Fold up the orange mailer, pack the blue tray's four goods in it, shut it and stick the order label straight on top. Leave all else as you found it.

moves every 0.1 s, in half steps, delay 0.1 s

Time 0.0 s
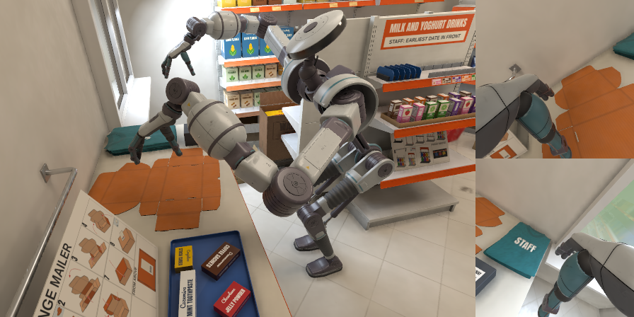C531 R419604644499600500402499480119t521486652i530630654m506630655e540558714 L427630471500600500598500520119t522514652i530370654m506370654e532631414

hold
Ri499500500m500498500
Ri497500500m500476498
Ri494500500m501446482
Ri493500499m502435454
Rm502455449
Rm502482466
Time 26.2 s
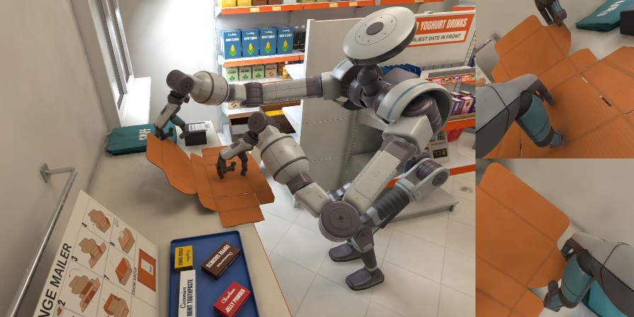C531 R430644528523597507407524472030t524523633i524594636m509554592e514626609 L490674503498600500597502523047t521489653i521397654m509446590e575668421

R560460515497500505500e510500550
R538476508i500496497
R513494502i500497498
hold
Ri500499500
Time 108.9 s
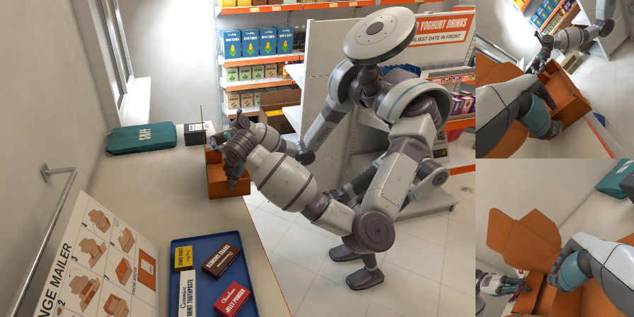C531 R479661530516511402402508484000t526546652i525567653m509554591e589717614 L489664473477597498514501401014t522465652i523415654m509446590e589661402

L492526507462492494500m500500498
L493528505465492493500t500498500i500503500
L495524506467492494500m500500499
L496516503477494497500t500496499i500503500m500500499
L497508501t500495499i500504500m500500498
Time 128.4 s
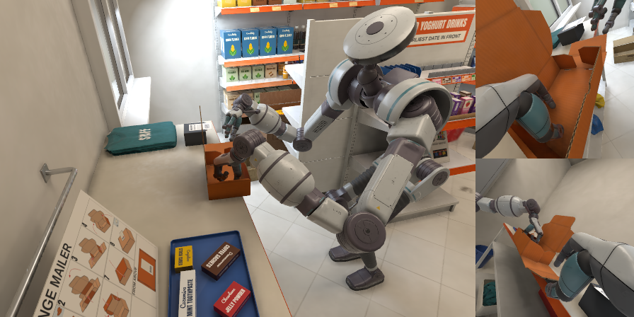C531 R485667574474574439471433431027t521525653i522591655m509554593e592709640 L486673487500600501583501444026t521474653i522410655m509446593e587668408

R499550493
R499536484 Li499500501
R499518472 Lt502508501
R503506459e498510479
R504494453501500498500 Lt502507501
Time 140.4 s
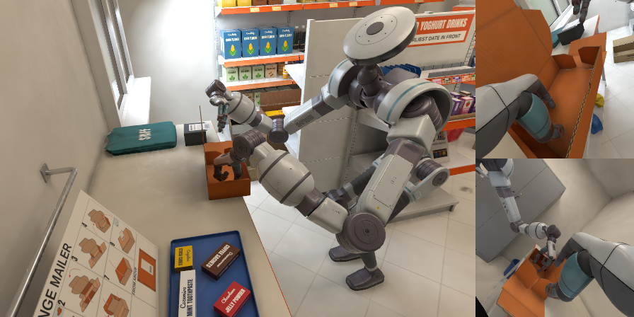C531 R477645559493575434524437426027t521525653i522591655m509554593e553689631 L486674487501600501583500444026t522474653i522409654m509446593e587668408

R508504497505518487500t500496500i499504500 Li500500501
R521506495509536473500t500493500i499507500
R527506496511546465500t500490500i499510500e549524536
R527506496511546465500t500489500i500510500e545520534
R527506496511546465500t500491500i500509500
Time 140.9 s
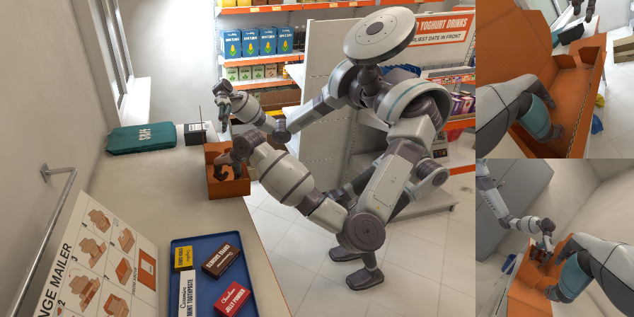C531 R481645559493580440500440420037t521518653i521598655m509554593e559692636 L486674487500600501583500444026t522474653i522410654m509446593e587668408

R527506496510546467500
R526506498510546467500 Li499499501
R526508498511546465500t500499500
R524506497511546465500e512492524 Lt501505501
R524506497510546467500e504490518
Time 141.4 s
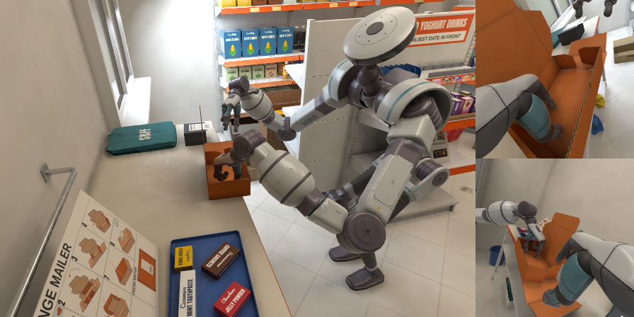C531 R489646559496587451451455425051t521509653i521607655m509554593e567693646 L486673487500600501583501444026t522474653i522410655m509446593e587668408

R525506495510546467500e496486516
R524506497513546466500e486480513
R522506496513546466500
R522506496513546466500 Li499499500
R520508488511540470500
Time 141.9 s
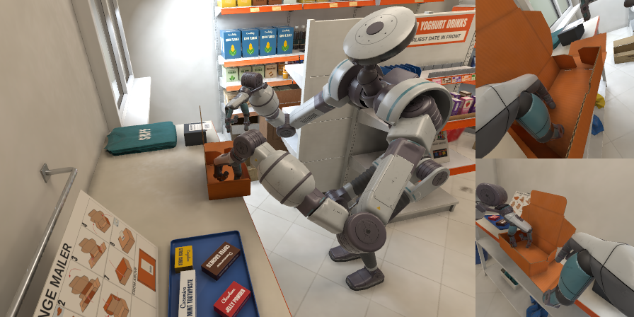C531 R496648559504592460415482450051t521509653i521607655m509554593e566689649 L486673487500600501583501444026t522474653i522410655m509446593e588668408

R511512479508532475500e466470501
R499520459506520485500e469470504 Lt500505501
R489526447e475484492
R488538453 Li499498499
R490548470
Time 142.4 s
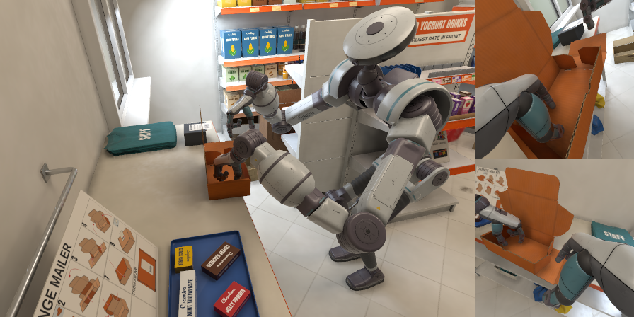C531 R499651552511593464404500472051t521509653i521607655m509554593e558683649 L486673487500600501583501444026t521474653i522410655m509446593e587668408

R494556490
R495556493
R489544483
R481528468502500501500 Li499500501
R476514450512500504500
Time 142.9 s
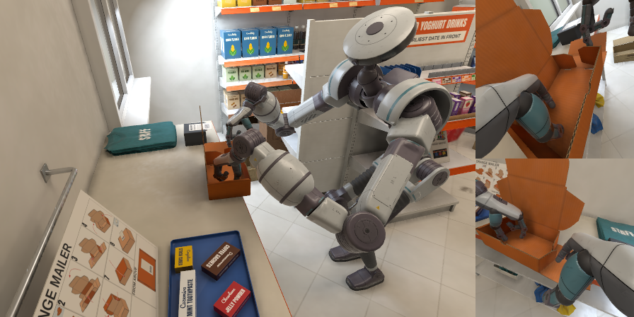C531 R498663547511593464404501471051t521509653i521607655m509554593e563688648 L486674487501600501583500444026t521474653i522409654m509446593e587668408

R483506437522500505500
R495496430528500503500
R507494429529498497500e418450437
R520494434529498492500e413426455
R529494443528498490500e417412469
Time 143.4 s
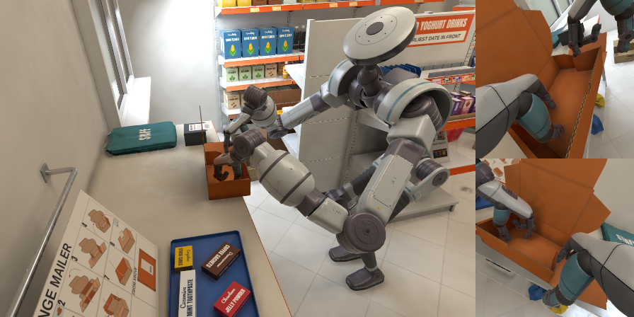C531 R496664532510598481404504471051t521509653i521607655m509554593e548682634 L486673487500600501583501444026t521474653i522410655m509446593e587668408

R533494458520498488500i501500500e437424479
R530496473512498486500e458444490
R526500484505498487500e478464500
R521500490503500490500e487476503
Re495488502
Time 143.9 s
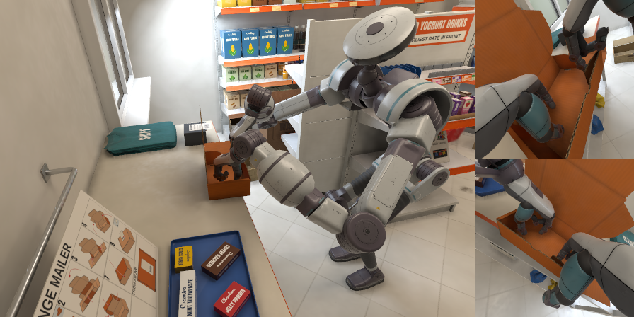C531 R505662524520598496406518472051t521509653i521607655m509554593e534666629 L486673487500600501583501444026t521474653i522410655m509446593e587668408

R502502496499500497500
Li500499500
R493502501497498501500
R467506517493500510500e511488544
R442512538485502517500i500498500e531490579
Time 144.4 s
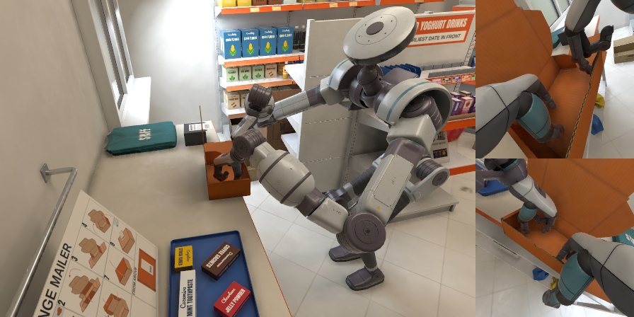C531 R506662523522598496406520471052t521509653i522608655m509554593e533664630 L486673487500600501583500444026t521474653i522410655m509446593e587668408

R438516563473504518500e565508614
R453514579463502515500i500499500
R476496582462502508500
R492472572469502500500i500501500 Lt500506500
R499440549479502496500
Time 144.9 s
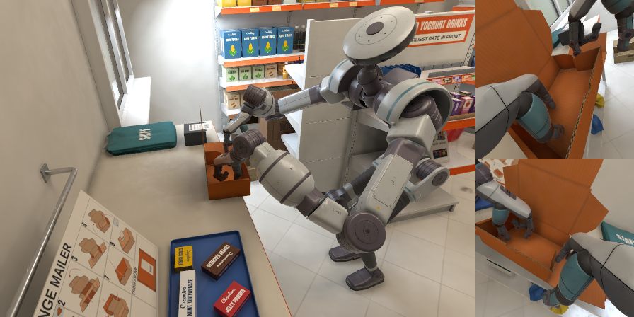C531 R495663537510596474404502471051t521509653i522607655m509554593e549665656 L486674487500600501583500444026t521474653i522410655m509446593e587668408

R501422530487500495500 Li500500501
R500442513 Lt500505501
R498478504
hold
hold
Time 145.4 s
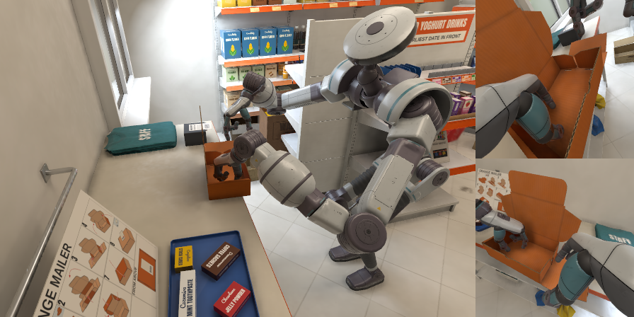C531 R496649545511592463404500471051t521509653i522607655m509554593e553661663 L486673487499600502583502444026t521475653i522410655m509446593e588668408

R495504497500500500500 Lt500504502
Li499499500
Lt500504501
Re501522485
Re501546467
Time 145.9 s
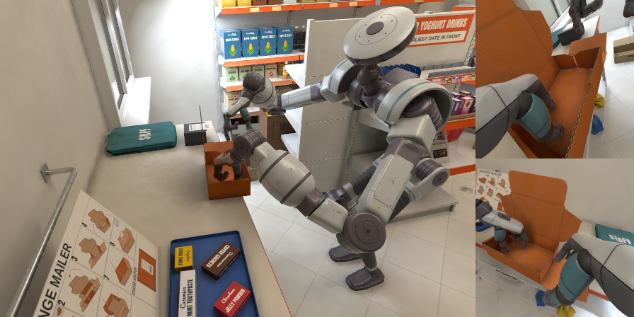C531 R496649545511592463404500471051t521509653i522607655m509554593e552661663 L486673487500600501583501444026t521474653i522410655m509446593e587668408

Re501560451
Re501562446 Li500499500
Re501560442 Li500499499
Re501558437
Re503556434 Lt500505501
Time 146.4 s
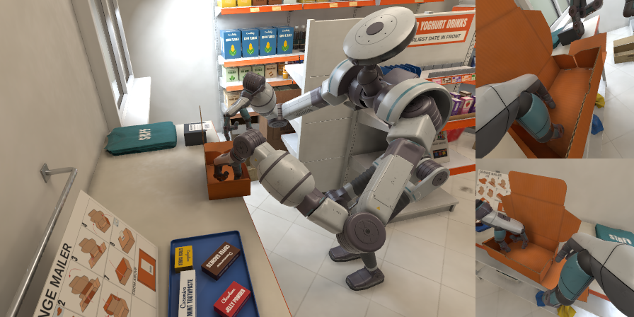C531 R496649545511592463404500471051t521509653i522607655m509554593e553674652 L486674487500600501583500444026t521474653i522409654m509446593e587668408

Re502554431
Re503550429
Re502548427
Re501536437 Li500500501
R496504498
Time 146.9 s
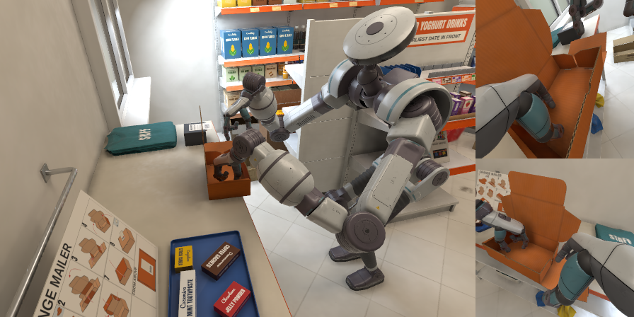C531 R496649545511592462404500471051t521509653i522607655m509554593e554688634 L486674487501600501583500444026t521474653i522409654m509446593e587668408

hold
hold
Li500500501
hold
R496502500499498502500t500502500i500498500
R493500510496486516500t500506500i500495500e524494550
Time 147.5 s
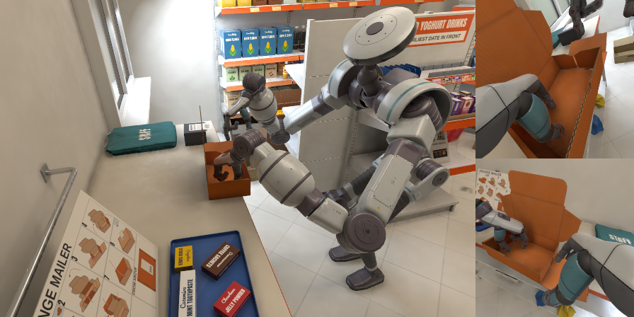C531 R496649545511592463404500471051t521509653i522607655m509554593e554690630 L486673487500600501583501444026t521474653i522410655m509446593e587668408

R492498520492472532500t500509500i500492500e547498580
R492498529490466542500t500511500i500490500 Li499500500
R492500529487464543500t500510500i500489500
R490500529486462545500t500503500i500496500m500500499
R489502530486462545500t501514498i502486498m500500497
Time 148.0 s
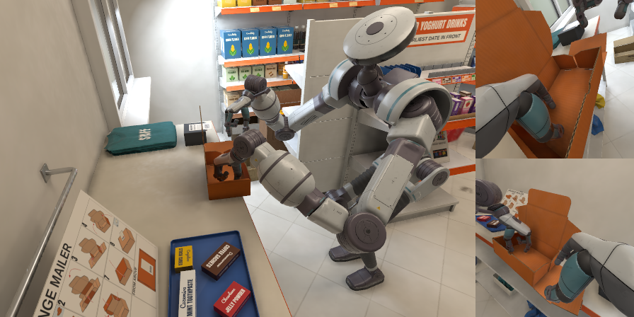C531 R495648550496591459416474452033t521521653i522595655m509554593e565692644 L486673487500600501583501444026t521474653i522410655m509446593e587668408

R489502530487462543500t500499500i500498500m500501500 Li500499499
R489502530487464543500t500500501m500500501e555528510
R487502529487464543500i499504501e547528500
R487506529488466541500
R484518532492474529500
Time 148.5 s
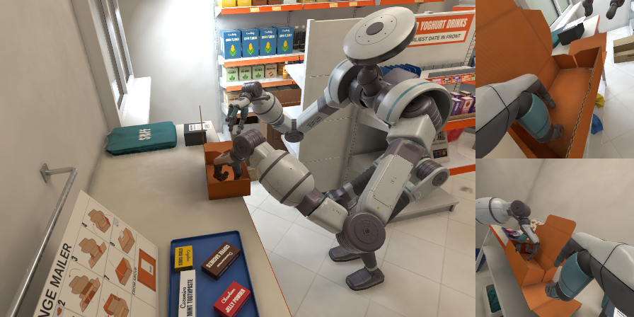C531 R492647557478580445452442434028t521525654i522591655m509554593e580699649 L486674487501600501583500444026t521474653i522409654m509446593e587668408

R483534534496486516500
R481544533497494505500
R481550533
R480552535 Li500501501
R482552536
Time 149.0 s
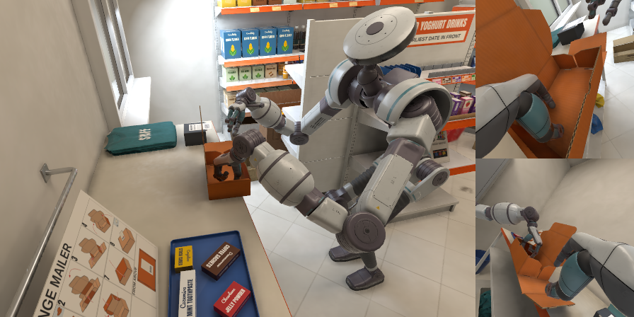C531 R489654565473574438471432432027t521525654i522591655m509554593e588703649 L486674487501600501583500444026t521474653i522409654m509446593e587668408

R482550536
R481548533
R487532520
hold
hold
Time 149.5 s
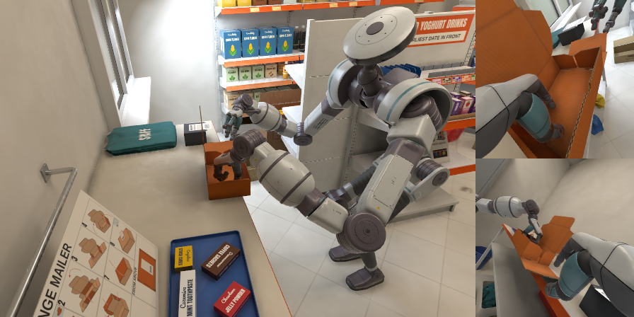C531 R485665574473574438470433432027t521525654i522591655m509554593e594705650 L486673487500600501583501444026t521474653i522410655m509446593e587668408

hold
Re495508484
Re492520462
Re490526445
Re488526444
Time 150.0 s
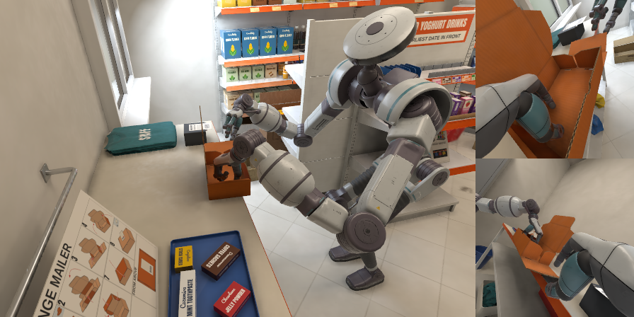C531 R485666574473574438470433432027t521525654i522591655m509554593e593707647 L486673487500600501583501444026t521474653i522410655m509446593e587668408

Li499499500
Re495506484
R496502500
hold
Lt499505500
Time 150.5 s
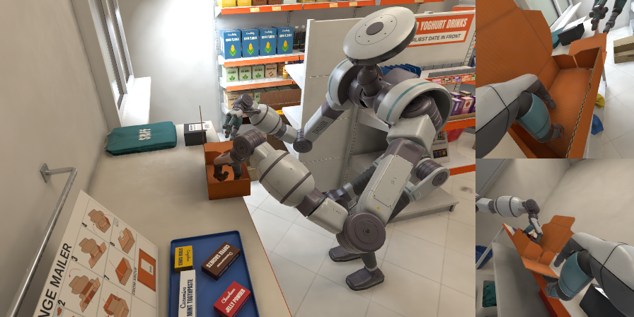C531 R485665574473574438470433432027t521525654i522591655m509554593e592710639 L486673487500600501583501444026t521474653i522410655m509446593e587668408

hold
R496506495
R496518482502500501500
R498530470
R500530460
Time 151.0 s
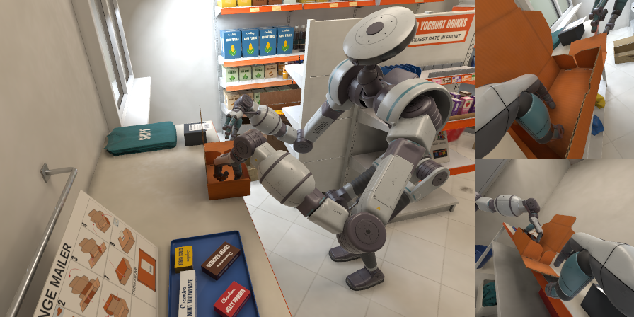C531 R485667572473574439471433432027t521525654i522591655m509554593e592710638 L486674487500600501583501444026t521475653i522410655m509446593e588668408

R502512456504500497500 Lt500504501
R500474457514500494500
R494438459526500489500e417450527
R490426454537500485500e382424532
R487430446540500483500e366410524
